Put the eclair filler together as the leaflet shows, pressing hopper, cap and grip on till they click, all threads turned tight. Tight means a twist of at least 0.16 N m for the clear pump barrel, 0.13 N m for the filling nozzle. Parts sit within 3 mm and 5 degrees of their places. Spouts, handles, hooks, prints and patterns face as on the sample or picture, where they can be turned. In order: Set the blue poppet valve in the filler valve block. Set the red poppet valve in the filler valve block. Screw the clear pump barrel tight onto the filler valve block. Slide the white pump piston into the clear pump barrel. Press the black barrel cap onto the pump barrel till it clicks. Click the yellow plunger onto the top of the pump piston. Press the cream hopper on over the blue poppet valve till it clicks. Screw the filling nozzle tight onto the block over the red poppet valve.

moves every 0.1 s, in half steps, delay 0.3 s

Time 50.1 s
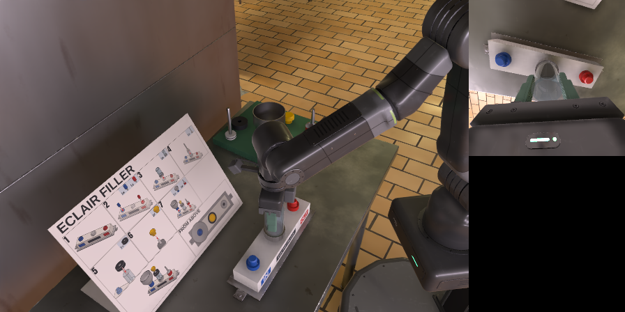C542 R512681390500600500528500596045e588569392

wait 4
R502498502500536500500
R502498502500574500500
R502498502500598500500
R502498502500608500500
R502498502500612500500
R502498502500614500500
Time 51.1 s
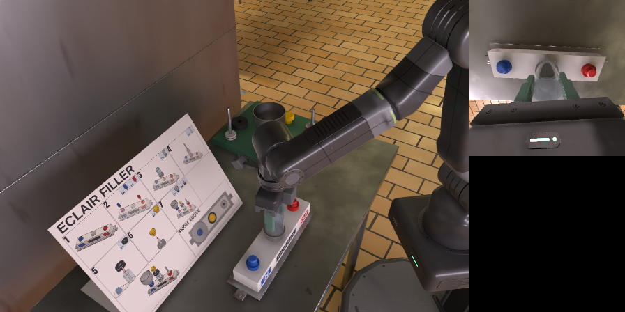C542 R512681389500600500559500581045e588569392

R502498502500614500500
R502498502500612500500
R502498502500612500500
R502498502500614500500
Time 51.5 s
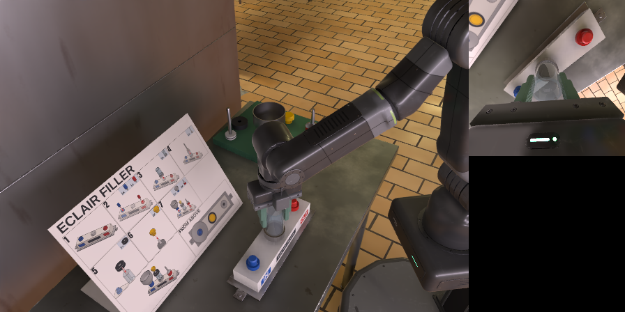C542 R512681389500600500599500512045e588569392

R502498502500614500500
R502498502500614500500
R502498502500614500500
R502498502500612500500
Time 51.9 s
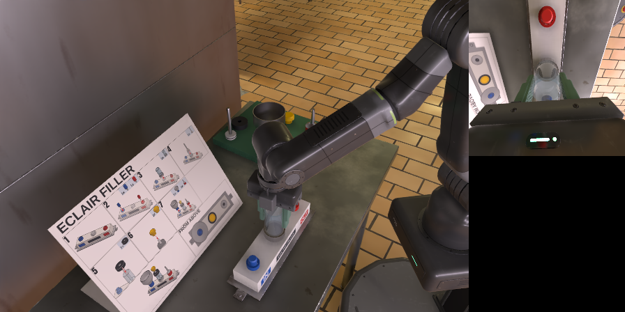C542 R512681389500600500576500435045e588570392

R502498502500612500500
R502498502500612500500
R502498502500612500500
R502498502500612500500
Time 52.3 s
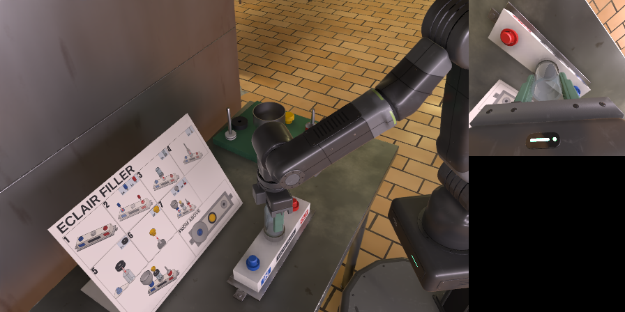C542 R511682390500600500503500400045e588570392

R502498502500612500500
R502498502500612500500
R502498502500612500500
R502498502500614500500
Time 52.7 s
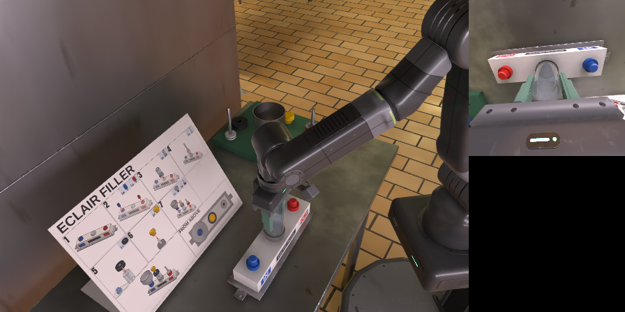C542 R512682390500600500428500431045e587570392

R502498502500614500500
R502498502500610500500
R502498502500602500500
R502498502500588500500
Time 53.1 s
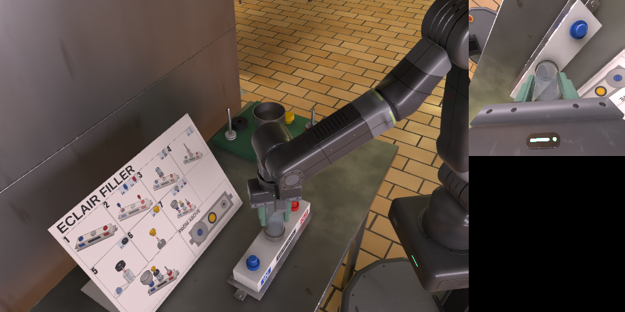C542 R512682390500600500400500507045e587570392

R502498502500554500500
hold
hold
hold
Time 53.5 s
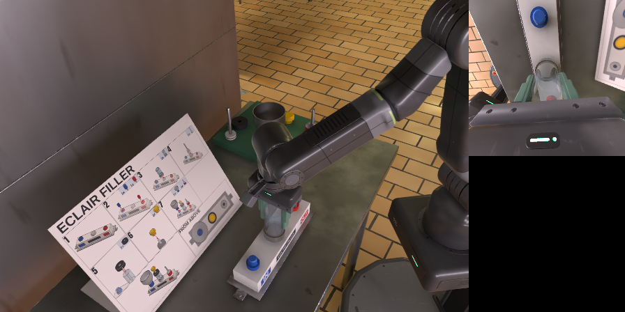C542 R512682390500600500428500569045e587570392

R502498502500500500513
hold
hold
hold
hold
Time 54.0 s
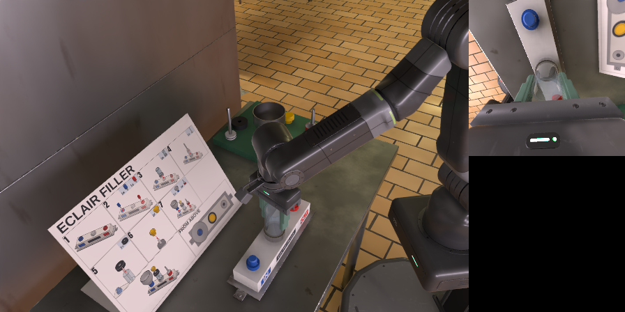C542 R512682390500600500431500572045e587570392

hold
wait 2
R502500500500462500500
R502500500500424500500
R502498500498402500500
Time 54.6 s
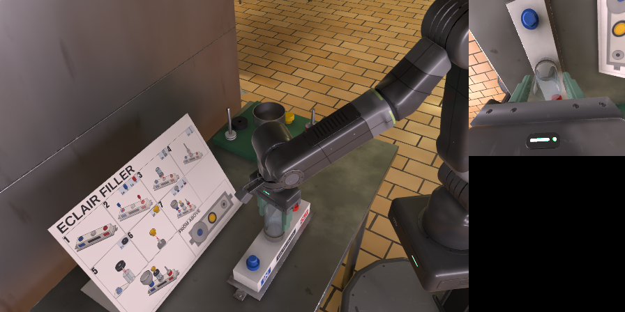C542 R512682390500600500430500572058e587570392

R502498500498394500500
R500498502500390500500
R500498500500388502500
R502498500500388500500
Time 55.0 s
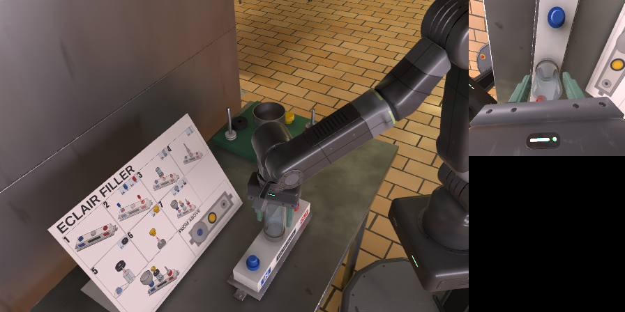C542 R512682390501600500401501514058e587570392

R502498500500388500500
R502500500500388500500
R502500500500388500500
R502498500500388500500
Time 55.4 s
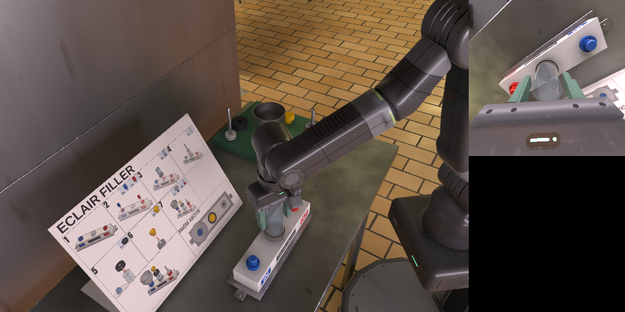C542 R512682390500600500423500436058e587570392

R502498500500388500500
R502498500500388500500
R502498500500388500500
R502498502500386500500
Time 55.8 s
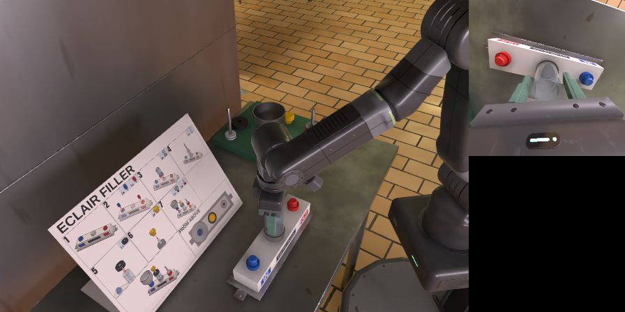C542 R512682390500600500495500400058e587570391

R502500502500386500500
R502500500500388500500
R502498500500388500500
R502498500500388500500
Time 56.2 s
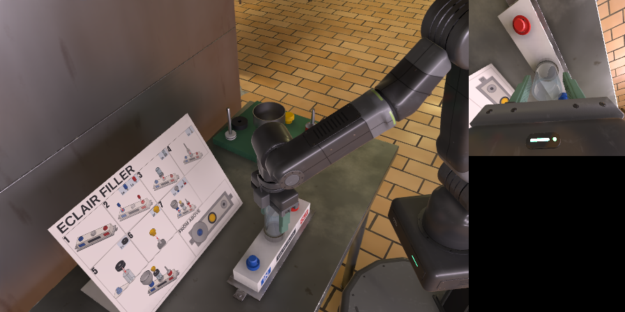C542 R512682390500600500571500429058e587570391

R502498500500388502500
R502500500500388500500
R502498502500388500500
R502498502500388500500
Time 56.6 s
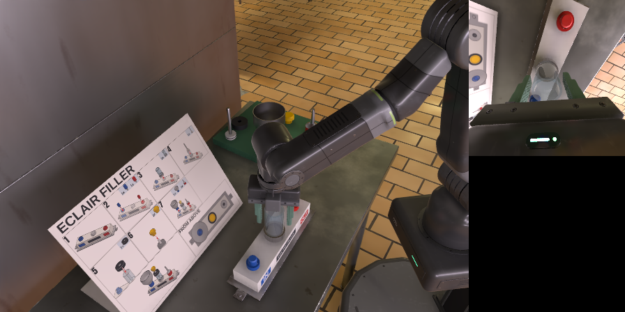C542 R512682390500600500600500504058e587570391

R504498502500390500500
R502500500500398500500
R502500500498412500500
R502498500498446500500
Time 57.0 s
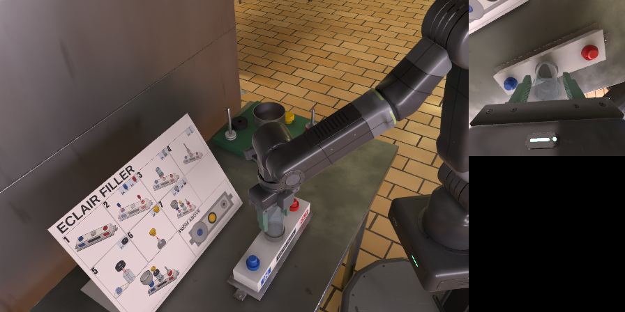C542 R512682390500600500565500576058e588570392

R502498502
hold
hold
R502498500500500500482
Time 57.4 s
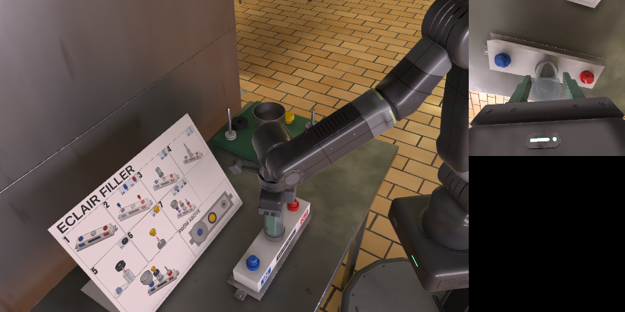C542 R512682390500600500527500596058e588570392

hold
hold
hold
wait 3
R502500502500500502493
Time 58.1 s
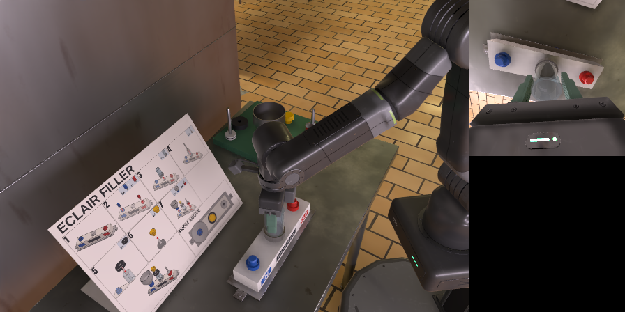C542 R512682389500600500527500596045e587570392

R502500502500500500504
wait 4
R502500502500542500505
R502500502500584500500
R502500502500600500500
R502500502500602500500
R502500502500604500500
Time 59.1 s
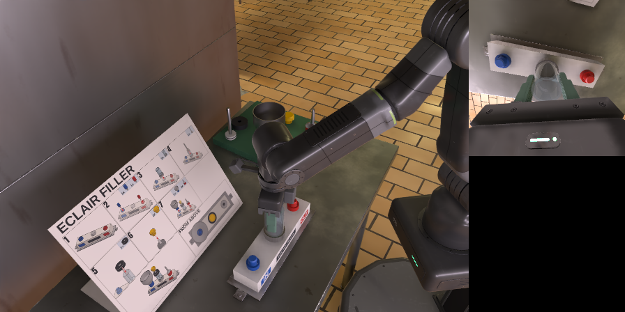C542 R512682389500600500546500589046e587570392

R502500502500604500500
R502500502500602500500
R502500502500602500500
R502500502500602500500
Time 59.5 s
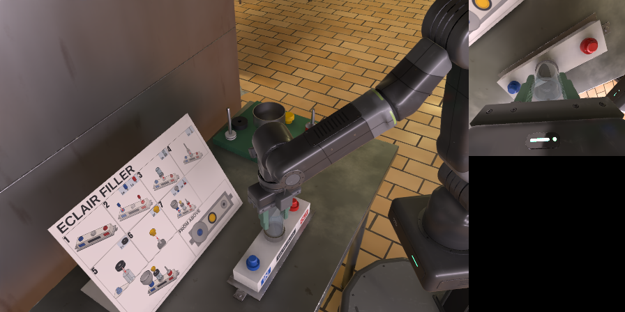C542 R512682389500600500594500533046e588570392

R502500502500602500500
R502500502500604500500
R502500502500604500500
R502500502500602500500
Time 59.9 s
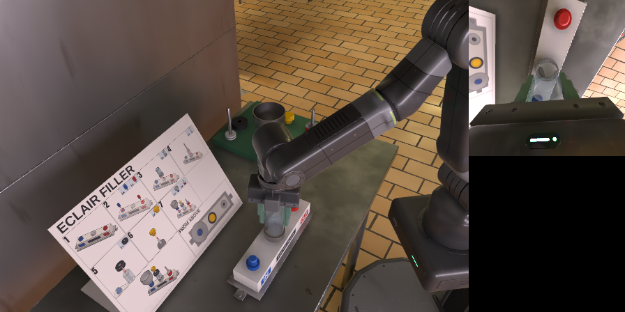C542 R512682389500600500592500460046e587570391

R502500502500600500500
R502500502500602500500
R502500502500602500500
R502500502500602500500
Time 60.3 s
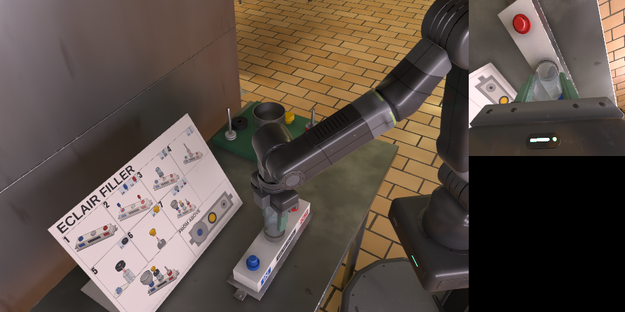C542 R511682390500600500539500408046e587570391

R502500502500600500500
R502500502500588500500
R502500502500576500500
R502500502498562500500
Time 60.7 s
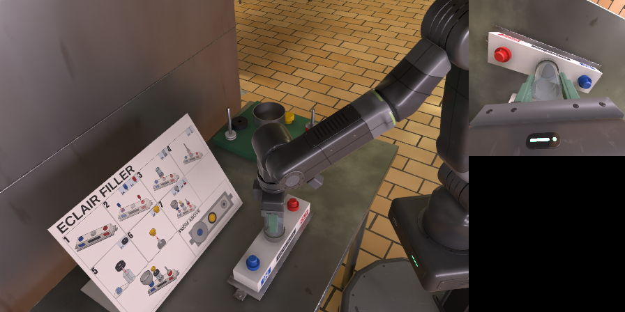C542 R511682390500600500466500406046e587570391

R502500502498552500500
R502500502500540500500
R502500502500532500500
R502500502500518500505
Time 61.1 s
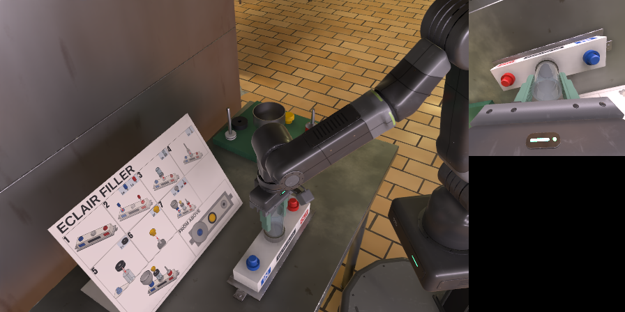C542 R512682390500600500424500435046e587570392

R502500502500510500500
hold
hold
hold
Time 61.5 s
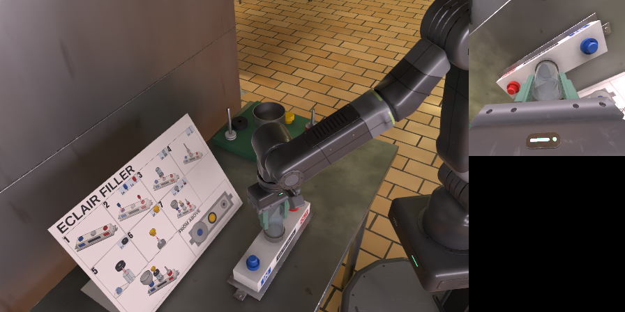C542 R511682390500600500414500449045e587570392

hold
R502500500500504500516
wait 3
R502498502
hold
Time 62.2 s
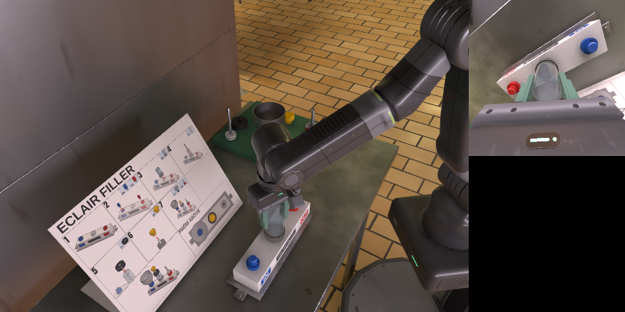C542 R512682390500600500413500450061e587570392

hold
R502498500
hold
hold
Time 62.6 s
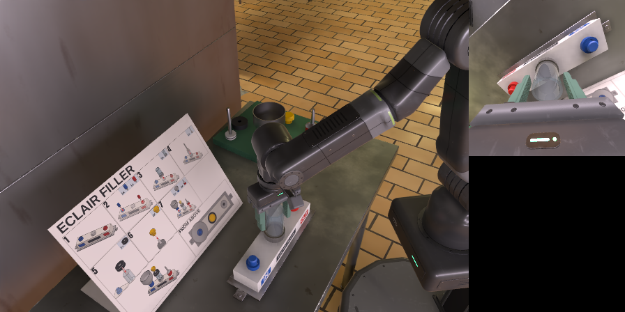C542 R512682390500600500413500451061e587570392

R502488500
R502476500
R502456500
R501440506
R495434531502498502500
R487438561502494504500
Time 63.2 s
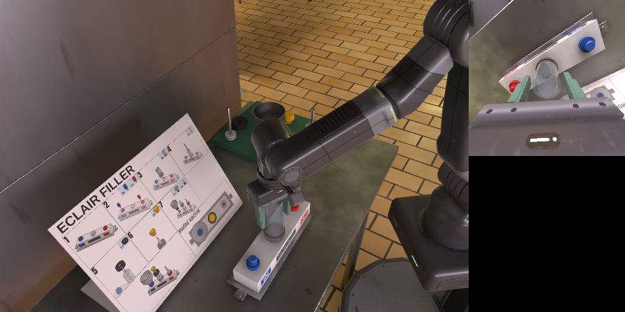C542 R511677390500600500413500451061e590569392

R480458586505488508500
R477476600507486509500
R473488605509484509500
R473492607509484509500
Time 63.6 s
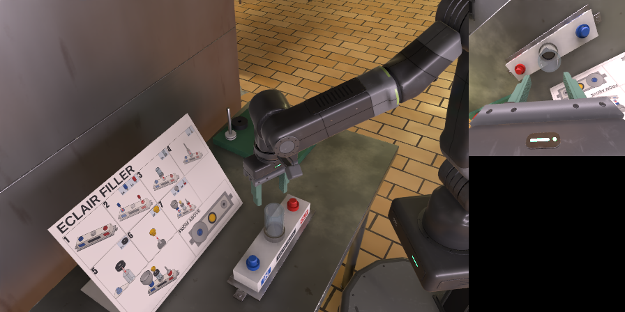C542 R509665401497600502415498447061e594567397

R473494607509484509500
R475494605509486509500
R473494605509486511500
R473494605511484509500
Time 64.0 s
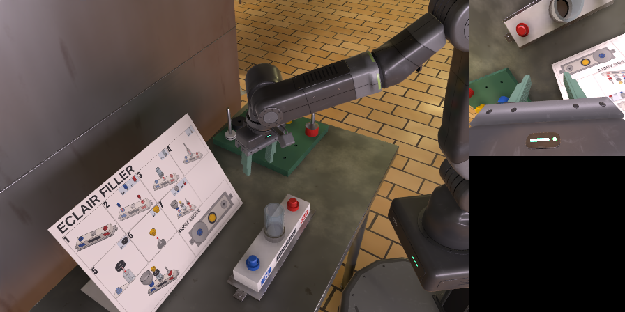C542 R503663424490599506422496437061e591568403

R475494605511484509500
R475494605511486509500
R475494605511486509500
R473492605511486509500
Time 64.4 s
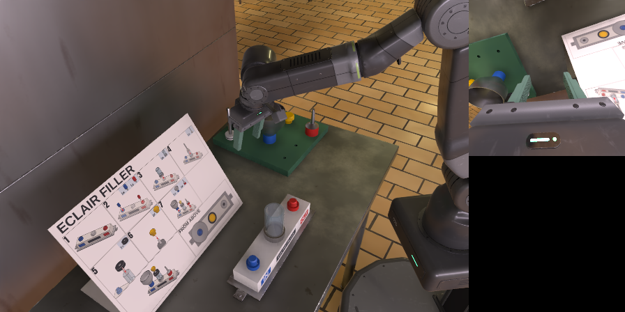C542 R496662447482598511430495428061e587570409

R473494605511486509500
R475494603511486509500
R477496598511486507500
R478500590511488507500
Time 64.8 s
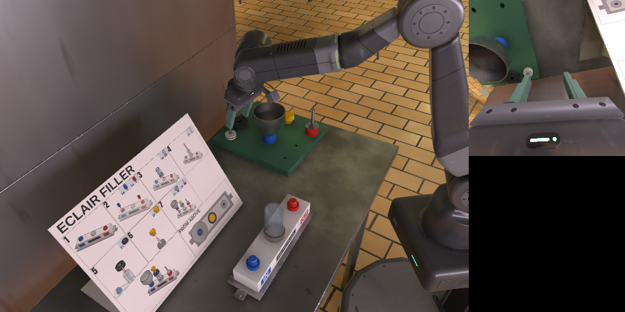C542 R490661469475595516439497421061e581573418

R482508574508492505500
R489512555506494503500
R495514533
R497512514
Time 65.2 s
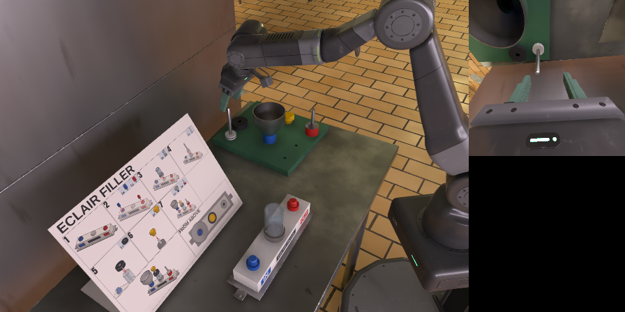C542 R485662489469593519446499416061e575578427

R500506502
hold
hold
hold
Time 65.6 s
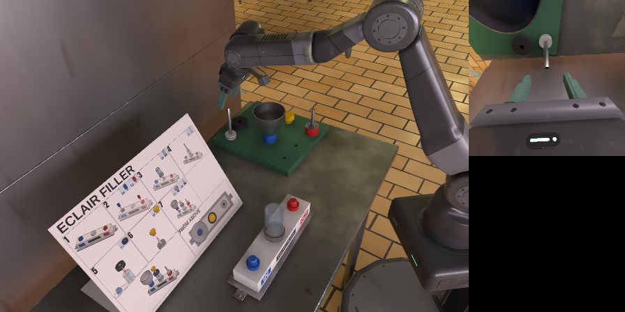C542 R484665494468593520447500415061e573581429

hold
hold
R504498496
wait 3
R502506498500500502475
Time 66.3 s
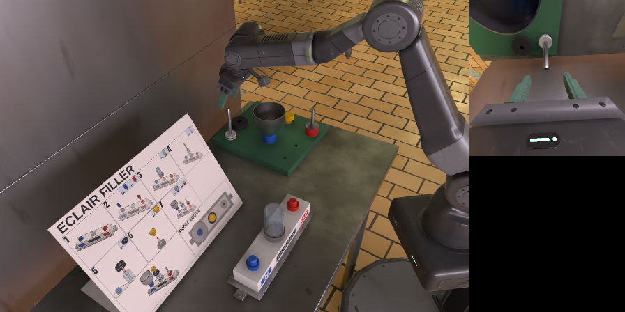C542 R484665493468593520447500415061e573580429

R500514498
R500528500
R500538500
R502542498
R502534498
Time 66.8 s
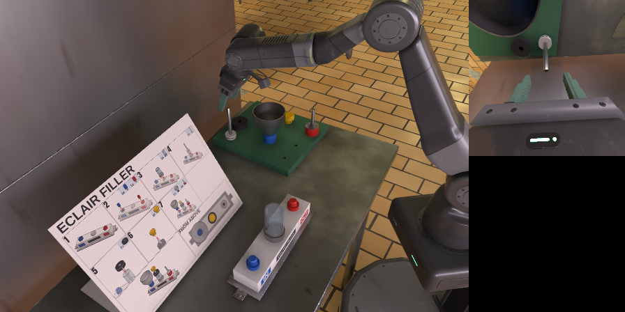C542 R484667493467592520447500415061e572581430

R502524498
R504516498
hold
hold
